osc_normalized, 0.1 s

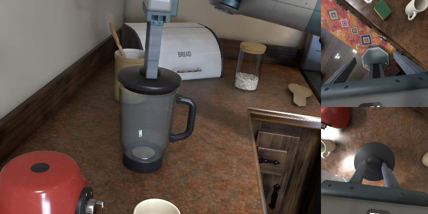R 476 -577 249, 0 0 -100, -49 -87 0, 50. L 440 -46 280, 0 0 -100, 0 -100 0, 128. Camera 949 68 510, -57 -72 -40, -80 59 9

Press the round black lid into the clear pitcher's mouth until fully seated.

[0.000, 0.002, -0.015, 0.000, 0.000, 0.000, 0.38, 0.000, 0.000, 0.000, 0.000, 0.000, 0.000, -1.00]
